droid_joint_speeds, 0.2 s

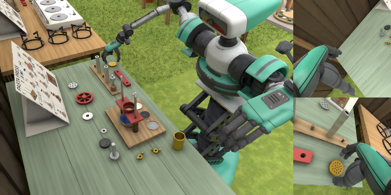R joints 76 120 -88 110 86 -28 14, 369 -594 794, 2 -1 -100, 95 -31 2, 61, tips 15 9 124, 24 85 125, 6 85 125, -10 40 66, -21 39 59. L joints 104 66 -29 90 86 -115 4, 459 398 1185, 0 0 -100, -95 30 0, 96, tips 15 12 123, 21 -106 124, 4 -106 125, -13 -107 122, -28 -104 102. Torso joints 157. Base. Camera 836 561 1592, -40 -63 -67, -86 51 3

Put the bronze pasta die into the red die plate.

[-0.07, -0.07, -0.11, -0.02, -0.25, 0.16, 0.27, 0.43, -0.002, 0.002, 0.000, 0.004, -0.015, 0.000, 0.000, -0.015, 0.000, 0.000, 0.000, 0.010, 0.005, 0.000, 0.004, 0.00, 0.01, 0.00, 0.00, 0.00, 0.00, 0.00, 0.00, 0.000, 0.000, 0.000, 0.000, 0.000, 0.000, 0.000, 0.000, 0.000, 0.000, 0.000, 0.000, 0.000, 0.000, 0.000, 0.000, 0.000, 0.000, 0.00]
